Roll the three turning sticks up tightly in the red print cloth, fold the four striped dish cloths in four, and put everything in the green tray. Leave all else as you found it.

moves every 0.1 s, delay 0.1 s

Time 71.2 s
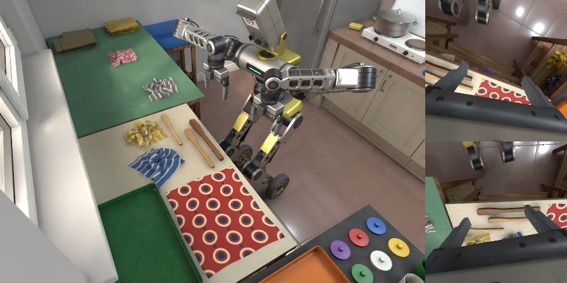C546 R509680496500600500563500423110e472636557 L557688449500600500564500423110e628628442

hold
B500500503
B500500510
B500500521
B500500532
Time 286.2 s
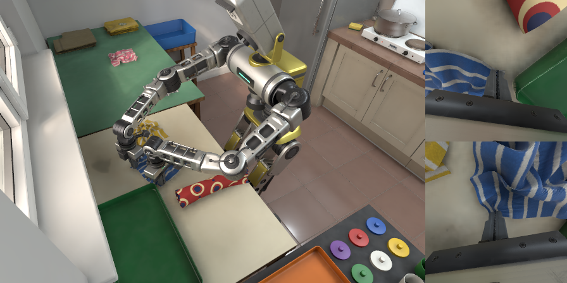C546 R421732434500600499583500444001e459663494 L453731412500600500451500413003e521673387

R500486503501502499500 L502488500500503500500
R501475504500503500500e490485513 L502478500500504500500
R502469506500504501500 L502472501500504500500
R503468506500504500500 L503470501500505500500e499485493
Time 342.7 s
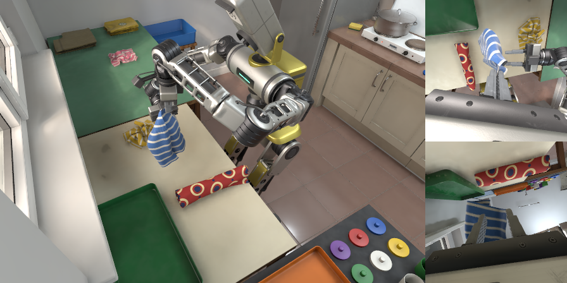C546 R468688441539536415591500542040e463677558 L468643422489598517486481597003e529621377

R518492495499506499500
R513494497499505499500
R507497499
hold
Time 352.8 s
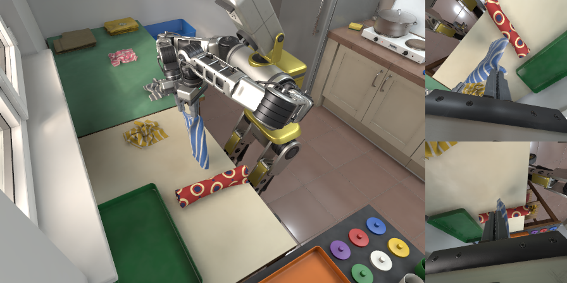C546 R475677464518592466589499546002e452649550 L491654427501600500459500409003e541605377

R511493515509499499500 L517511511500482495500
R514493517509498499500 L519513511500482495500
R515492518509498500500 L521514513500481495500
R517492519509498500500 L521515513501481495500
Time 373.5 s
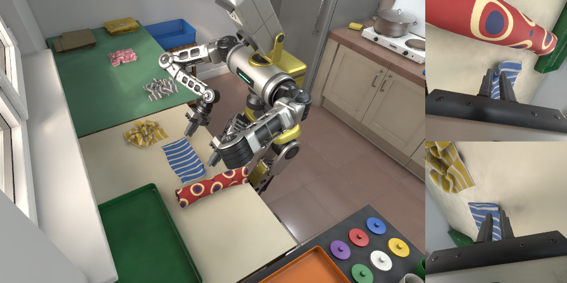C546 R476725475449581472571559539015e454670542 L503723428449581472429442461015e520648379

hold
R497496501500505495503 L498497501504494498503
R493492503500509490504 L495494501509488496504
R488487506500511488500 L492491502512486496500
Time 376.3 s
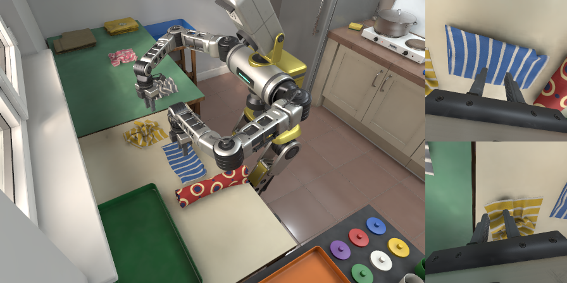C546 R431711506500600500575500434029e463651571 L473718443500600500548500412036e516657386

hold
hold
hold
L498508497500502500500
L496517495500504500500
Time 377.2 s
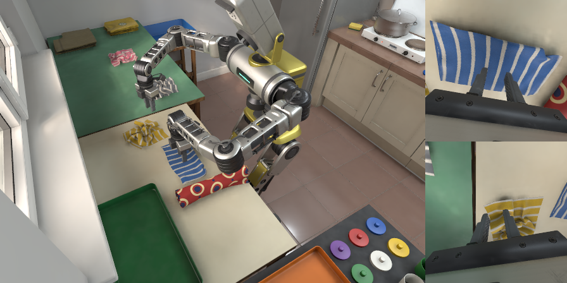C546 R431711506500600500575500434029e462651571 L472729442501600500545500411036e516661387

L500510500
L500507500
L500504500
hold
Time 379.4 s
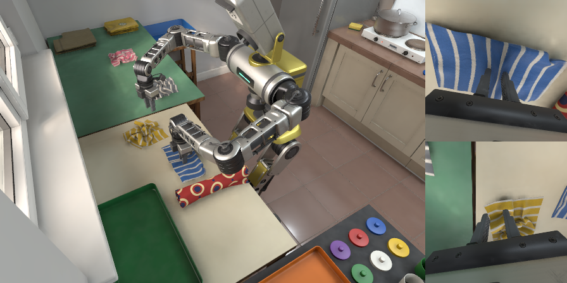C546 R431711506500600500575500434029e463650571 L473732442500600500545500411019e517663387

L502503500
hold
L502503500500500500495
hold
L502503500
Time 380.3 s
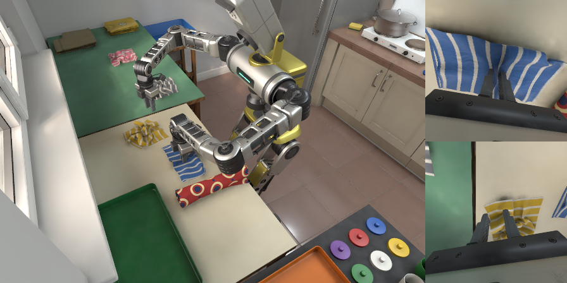C546 R431711506500600500575500434029e463650571 L473732443500600500545500411012e517663387

hold
L502503500500500500494
L502503500500500500494
hold
hold
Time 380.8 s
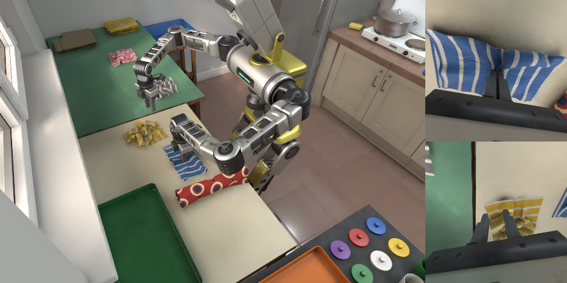C546 R431711506500600500575500434029e463650571 L474732443500600500545500411002e517663387

hold
hold
hold
hold
hold
hold
hold
hold
L502503500500500499500
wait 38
L502503501
hold
hold
hold
L502499500
L502494500
L500488500
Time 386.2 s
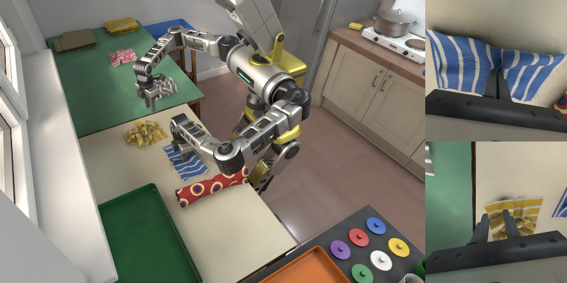C546 R431711506500600500575500434029e463650571 L474731443500600500545500411002e517662386

R500500500 L499484500
L499485499
L499489499
L499494500
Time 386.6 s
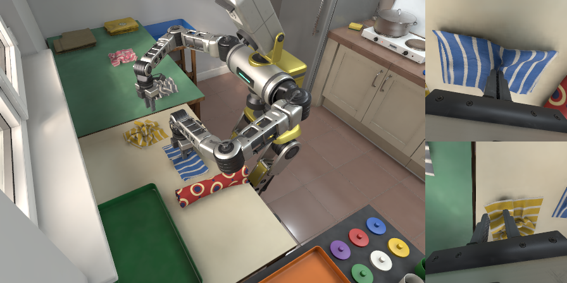C546 R431711506500600500575500434029e463650571 L474725443500600500545500411002e517660386

hold
hold
hold
L500506500
L500512500
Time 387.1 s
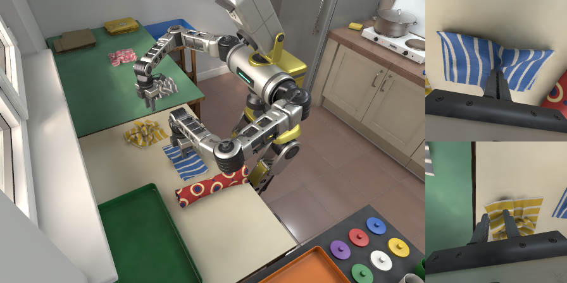C546 R431711506500600500575500434029e462650571 L474724443500600500545500411002e517660386

L501514500
L501513500
L500511500
L499508500
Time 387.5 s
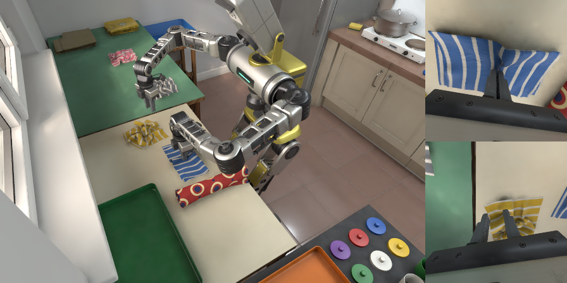C546 R431711506500600500575500434029e462650571 L474730443500600500545500411002e517663387

L500505500
L500503500500500500511
L500502500
L500502500500500500504
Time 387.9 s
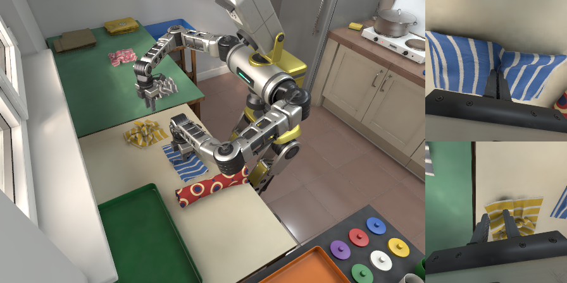C546 R431711506500600500575500434029e462650571 L474732443500600500545500411013e517663387

L499502499
L499502499500500500504
L499502499
L499502499500500500503
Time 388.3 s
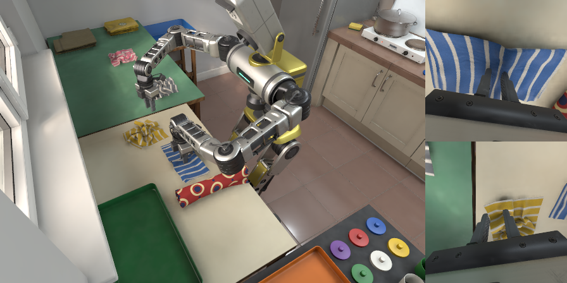C546 R431711506500600500575500434029e463650571 L473732443500600500545500411020e517663387

L499502499
L499502499500499500504
L498502499
L498502499500500500504
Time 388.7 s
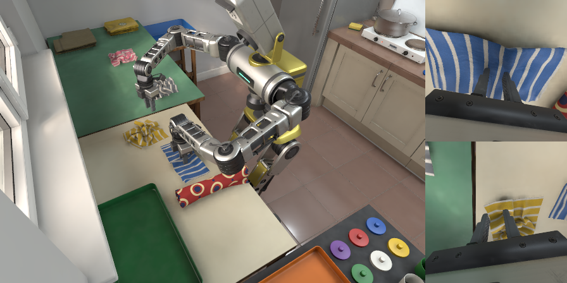C546 R431711506500600500575500434029e463650571 L473732442500600500545500411027e517663387

hold
L499502498500500499504
hold
L499502499500500500503
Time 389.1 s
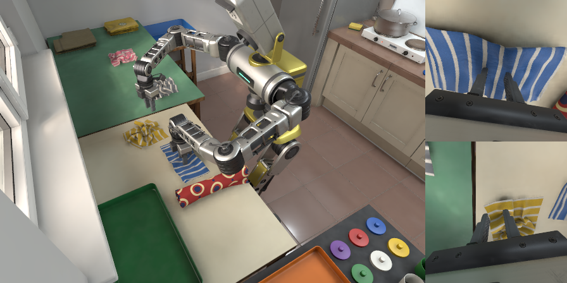C546 R431711506500600500575500434029e463650571 L472732442501600500545500411034e517663387

L499502499
L499502498
L499502498
hold
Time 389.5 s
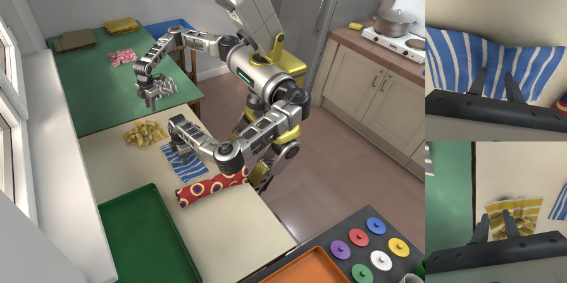C546 R431711506500600500575500434029e463650571 L472732442500600500545500411037e517663387

L499499499
L500496499499500500508
L502491501e498492499
L506487504500500500511
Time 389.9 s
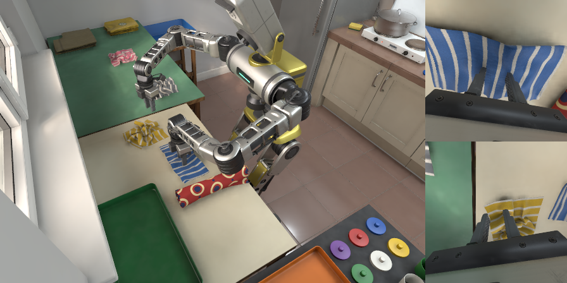C546 R431711506500600500575500434029e462650571 L472730442500600500545499411045e517662387

L511487507
L515489510
L516493511
L515496510
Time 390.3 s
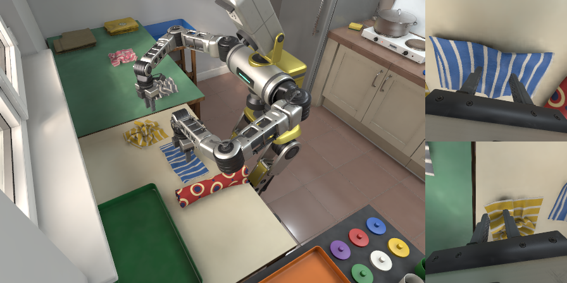C546 R431711506500600500575500434029e463651571 L477725445500600500545500411056e517660386

L510498506
hold
hold
hold
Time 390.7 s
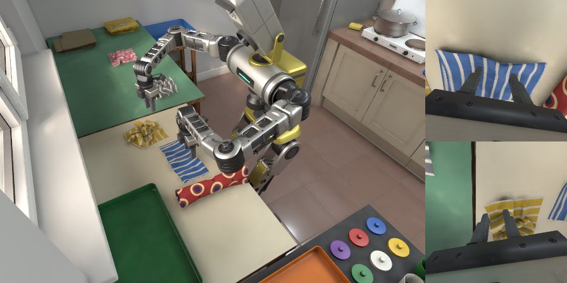C546 R431711506500600500575500434029e463651571 L480725447500600500545500411056e517660386

L502507503500498500496
L504513505500496500500
L504514505500495500500
L503512504500495500500
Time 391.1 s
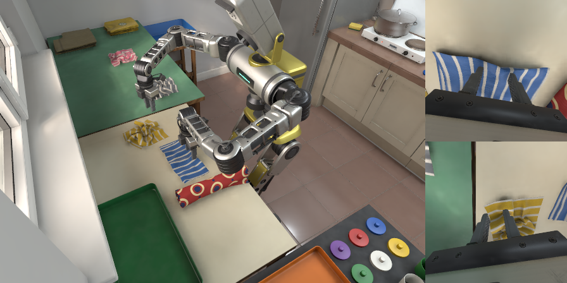C546 R431711506500600500575500434029e463651571 L481729449500600500549500413052e517663387

L502509502
L501507501
L500505500
L500503500500500500496
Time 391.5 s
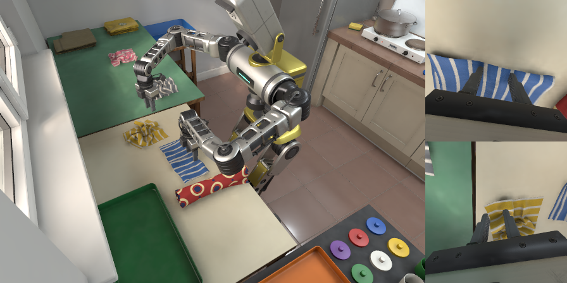C546 R431711506500600500575500434029e463650571 L482732449500600500551500414052e517665387

L500502499
L501502498500500500496
hold
L501502498500500499496
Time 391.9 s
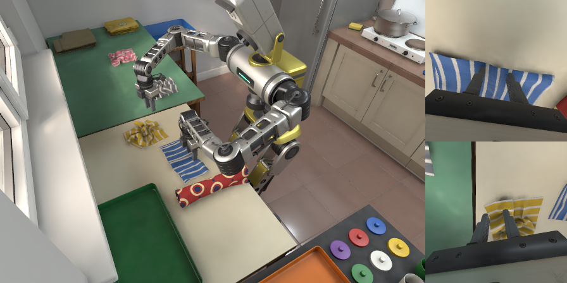C546 R431711506500600500575500434029e462651571 L482732449500600500551500414044e517665387

L501502498
L501503498500500500497
L502503497
L502502497499500500496
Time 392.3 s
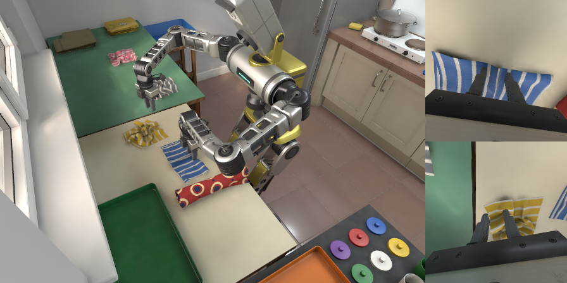C546 R431711506500600500575500434029e463651571 L482732449500600501551501414037e518665386

hold
L501503498500500499496
hold
L501503498499500500496
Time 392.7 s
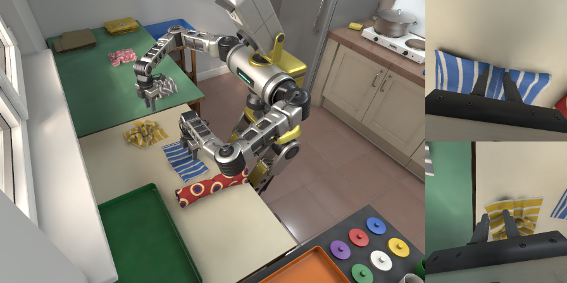C546 R431711506500600500575500434029e463651571 L482731448500600501551500414029e518665386

L502503498499500500500
L502502498500500499497
L502502498500500499500
L501503498499500500496
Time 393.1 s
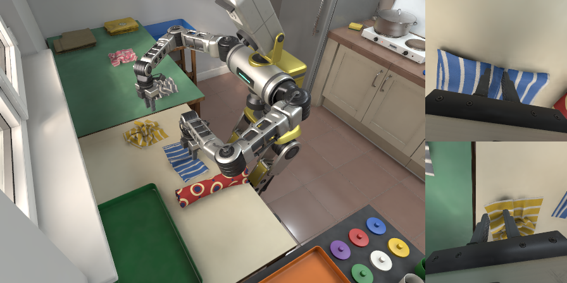C546 R431711506500600500575500434029e463651571 L483731448500600500551500414023e518665386

L501503497
L501503497500500500495
hold
L502503498500500499495e500497499
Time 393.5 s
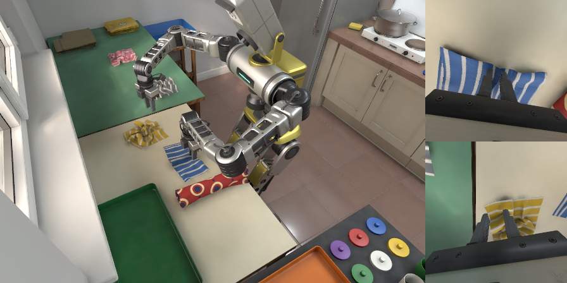C546 R431711506500600500575500434029e463651571 L483731447500600500551501414016e519665385

L502503498
L502503498499500499494
L502503498499500500494
L502503498500500500500
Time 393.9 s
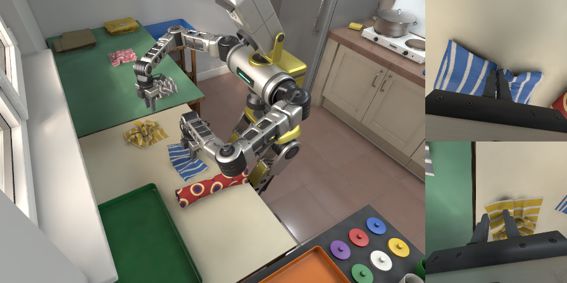C546 R431711506500600500575500434029e463650571 L483731447500600500551500414004e518664385

hold
L501503498
L501503498
hold
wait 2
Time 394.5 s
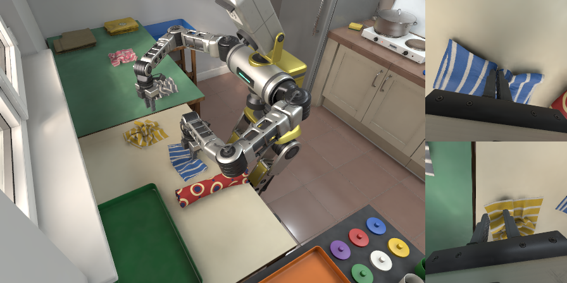C546 R431711506500600500575500434029e463650571 L484731446500600500551500414004e519664384

L501499500500501499500
L501495500500502499500
L499492501500503500500
L499491500500503500526
L499493500500503500500
